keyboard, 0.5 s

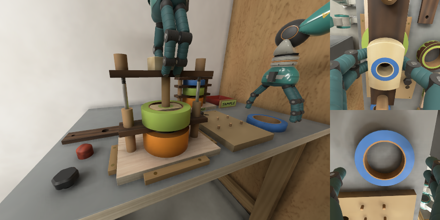R 376 127 378, 1 100 0, 34 0 -94, 125, tips 0 -72 146, 12 70 147, -12 70 147. L 2 -10 244, -1 100 -1, -35 0 94, 42, tips 0 29 145, 12 -29 146, -12 -29 146. Base. Head -25 18. Camera 1007, 0 32 95, 100 0 0

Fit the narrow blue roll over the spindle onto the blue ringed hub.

R> x1 L> f11 x15
